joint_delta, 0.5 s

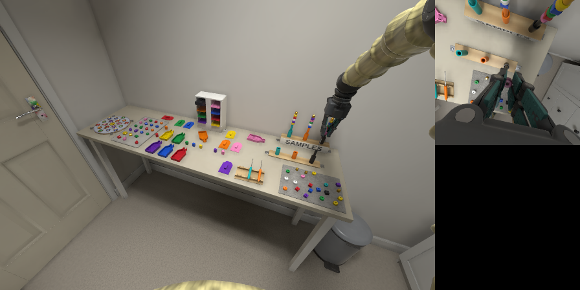R joints 134 7 -12 77 5 -56 -1, 877 -401 1010, 1 0 -100, -25 -97 -1, 14. Torso joints 594. Camera 136 12 1455, 78 11 -62, 14 -99 0

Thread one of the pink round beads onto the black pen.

R499498501509501510501486
